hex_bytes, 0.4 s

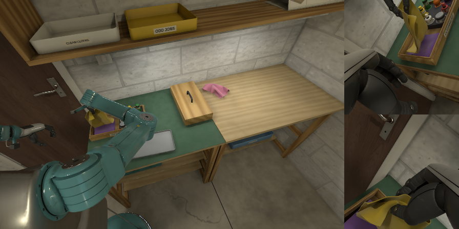R -482 621 599, -19 98 4, -46 -13 88, 0, tips 16 41 123, 21 55 125, 4 53 123. L -658 631 425, 1 100 0, -31 1 -95, 38, tips 15 -20 124, 21 -74 125, 4 -73 125. Base. Camera 1609, -4 75 66, 100 6 0

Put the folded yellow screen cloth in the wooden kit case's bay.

8136BF9138927E587AFFF8008008008008008008008008008008008008008008009A3800800800800800800800800800800800800
